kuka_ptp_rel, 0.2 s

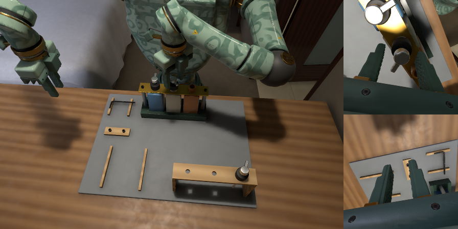R joints 130 52 -111 102 141 -108 -13, 498 -277 236, 1 -1 -100, -100 -9 -1, 25. L joints 89 17 -70 121 143 -142 -152, 363 36 181, 0 -1 -100, -78 62 -1, 47. Torso joints 267. Base. Camera 853 119 695, -57 -11 -82, -17 99 -1

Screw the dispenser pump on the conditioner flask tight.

L: PTP_REL {A1 5.01, A2 0.59, A3 -1.30, A4 -0.52, A5 1.16, A6 4.16, A7 7.71}
